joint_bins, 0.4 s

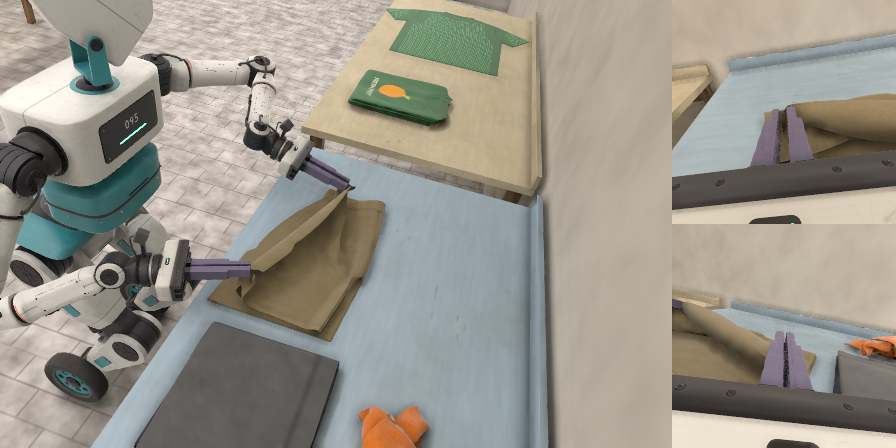R joints -7 37 -6 135 -164 24 -158, 520 -193 897, 92 38 5, 38 -93 0, 3. L joints 81 52 -93 122 5 -70 90, 619 196 885, 96 0 -27, 0 -100 0, 10. Torso joints 197. Base. Camera 819 -832 1668, -14 73 -66, 95 30 12

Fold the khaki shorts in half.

96 116 136 128 130 98 106 1 124 128 126 131 123 124 132 12 128 128 128 128
